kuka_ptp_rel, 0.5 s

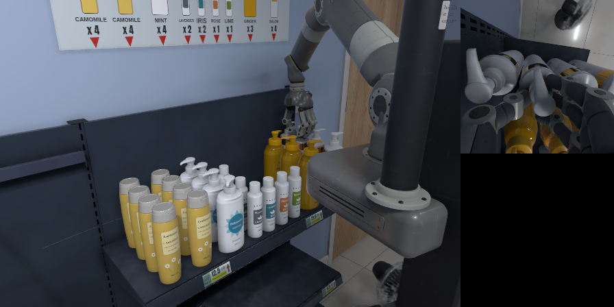R joints 14 52 -5 71 -18 71 122, 695 -206 228, -6 -3 -100, -94 -34 7, 25, tips 0 -21 175, 30 21 177, 0 28 179, -30 8 173. Torso joints 892. Base. Camera -368 568 601, 86 -38 -33, -41 -91 -3

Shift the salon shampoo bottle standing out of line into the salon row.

PTP_REL {A1 0.07, A2 -0.07, A3 -0.03, A4 0.19, A5 0.06, A6 -0.13, A7 -0.06}
GRIP(42.1)
SET_thumb({thumb_x 0.0, thumb_y -23.6, thumb_z 5.3})
SET_index({index_x 0.0, index_y 16.9, index_z 3.3})
SET_middle({middle_x 0.0, middle_y 22.1, middle_z 3.4})
SET_ring({ring_x 0.0, ring_y 14.4, ring_z 1.8})
